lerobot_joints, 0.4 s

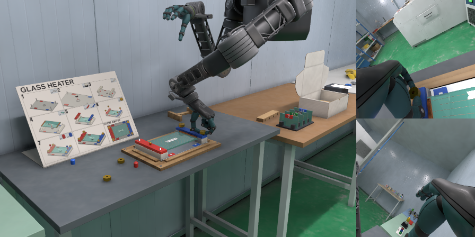R joints 10 6 -27 141 28 -64 -6, 420 42 449, 46 54 -70, 44 54 71, 96, tips 15 -12 123, 21 106 124, 4 106 125, -13 107 122. L joints 63 29 -106 93 81 -97 -150, 343 169 47, 0 1 -100, 75 -66 -1, 10, tips 19 -30 107, 18 -64 108, 6 -45 63, -11 -43 56. Torso joints 527. Base. Camera 746 1420 546, -22 -92 -31, -97 24 0
{"right_j1.pos": 10.1, "right_j2.pos": 6.2, "right_j3.pos": -27.3, "right_j4.pos": 141.3, "right_j5.pos": 27.7, "right_j6.pos": -64.1, "right_j7.pos": -5.9, "right_grip.pos": 100, "right_thumb_x.pos": 15.0, "right_thumb_y.pos": -12.0, "right_thumb_z.pos": 123.1, "right_index_x.pos": 21.1, "right_index_y.pos": 105.7, "right_index_z.pos": 124.2, "right_middle_x.pos": 4.0, "right_middle_y.pos": 106.3, "right_middle_z.pos": 125.3, "right_ring_x.pos": -12.5, "right_ring_y.pos": 106.7, "right_ring_z.pos": 121.6, "left_j1.pos": 62.9, "left_j2.pos": 28.8, "left_j3.pos": -106.0, "left_j4.pos": 93.1, "left_j5.pos": 81.3, "left_j6.pos": -96.7, "left_j7.pos": -150.3, "left_grip.pos": 10, "left_thumb_x.pos": 19.0, "left_thumb_y.pos": -29.5, "left_thumb_z.pos": 106.7, "left_index_x.pos": 17.6, "left_index_y.pos": -64.1, "left_index_z.pos": 108.4, "left_middle_x.pos": 6.3, "left_middle_y.pos": -44.9, "left_middle_z.pos": 62.7, "left_ring_x.pos": -10.7, "left_ring_y.pos": -43.4, "left_ring_z.pos": 55.5, "t1.pos": 527.4, "forward.pos": 0.0, "left.pos": 0.0, "turn_left.pos": 0.0}

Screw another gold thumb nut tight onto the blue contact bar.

{"right_j1.pos": 10.3, "right_j2.pos": 6.1, "right_j3.pos": -27.3, "right_j4.pos": 141.3, "right_j5.pos": 27.7, "right_j6.pos": -64.4, "right_j7.pos": -5.8, "right_grip.pos": 100, "right_thumb_x.pos": 14.9, "right_thumb_y.pos": -12.0, "right_thumb_z.pos": 123.1, "right_index_x.pos": 21.1, "right_index_y.pos": 105.6, "right_index_z.pos": 124.3, "right_middle_x.pos": 3.9, "right_middle_y.pos": 106.3, "right_middle_z.pos": 125.3, "right_ring_x.pos": -12.6, "right_ring_y.pos": 106.7, "right_ring_z.pos": 121.6, "left_j1.pos": 56.4, "left_j2.pos": 37.9, "left_j3.pos": -94.4, "left_j4.pos": 90.3, "left_j5.pos": 95.4, "left_j6.pos": -84.6, "left_j7.pos": -122.2, "left_grip.pos": 14, "left_thumb_x.pos": 19.3, "left_thumb_y.pos": -27.1, "left_thumb_z.pos": 106.3, "left_index_x.pos": 17.7, "left_index_y.pos": -65.4, "left_index_z.pos": 107.7, "left_middle_x.pos": 6.3, "left_middle_y.pos": -44.6, "left_middle_z.pos": 63.3, "left_ring_x.pos": -10.7, "left_ring_y.pos": -43.5, "left_ring_z.pos": 55.5, "t1.pos": 526.0, "forward.pos": 0.1, "left.pos": 0.0, "turn_left.pos": 0.0}
